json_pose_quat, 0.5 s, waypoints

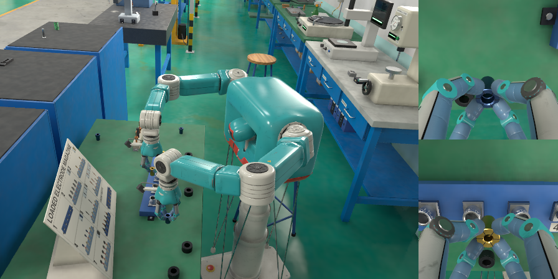R 481 -8 116, -1 1 -100, -89 -45 0, 15, tips 0 -14 121, 14 0 121, 0 15 122, -15 0 121. L 477 256 109, 1 -1 -100, 45 -90 1, 15, tips 0 14 122, 14 0 122, 0 -15 121, -14 0 122. Base. Camera 672 1128 936, -30 -81 -51, -95 31 7
{"right": {"position": [0.481, -0.008, 0.116], "rotation": [0.003, -0.853, 0.522, 0.007], "gripper": 0.015, "thumb": [0.000, -0.014, 0.121], "index": [0.014, 0.000, 0.121], "middle": [0.000, 0.015, 0.122], "ring": [-0.015, 0.000, 0.121]}, "left": {"position": [0.477, 0.256, 0.109], "rotation": [0.004, 0.973, 0.229, 0.003], "gripper": 0.015, "thumb": [0.000, 0.014, 0.122], "index": [0.014, 0.000, 0.122], "middle": [0.000, -0.015, 0.121], "ring": [-0.014, 0.000, 0.122]}, "base": [0.000, 0.000, 0.000]}

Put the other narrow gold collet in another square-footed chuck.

{"right": {"position": [0.475, 0.020, 0.100], "rotation": [0.003, -0.851, 0.526, 0.011], "gripper": 0.000, "thumb": [0.000, 0.013, 0.100], "index": [-0.023, 0.000, 0.087], "middle": [0.000, -0.023, 0.088], "ring": [0.022, 0.000, 0.089]}, "left": {"gripper": 0.001, "thumb": [0.000, -0.013, 0.101], "index": [-0.023, 0.000, 0.089], "middle": [0.000, 0.022, 0.090], "ring": [0.023, 0.000, 0.090]}, "base": [0.000, 0.000, -0.001]}
